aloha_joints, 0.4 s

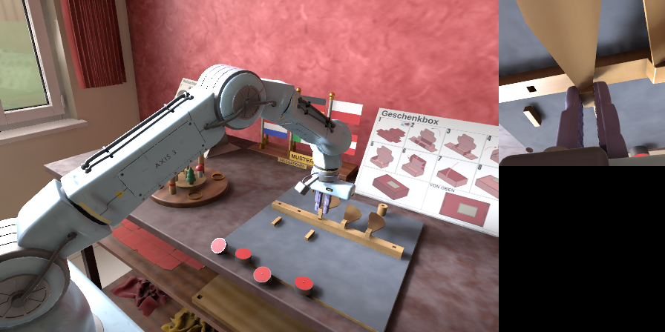R joints 16 54 2 67 -22 71 -36, 680 -175 64, -3 -1 -100, 3 -100 1, 11. Torso joints 452. Base. Camera -8 -452 500, 73 55 -41, 61 -79 3
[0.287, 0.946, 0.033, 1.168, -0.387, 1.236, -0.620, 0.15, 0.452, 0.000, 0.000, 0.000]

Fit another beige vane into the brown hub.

[0.181, 0.821, -0.027, 1.248, -0.344, 1.291, -0.358, 0.00, 0.452, 0.000, 0.000, 0.000]
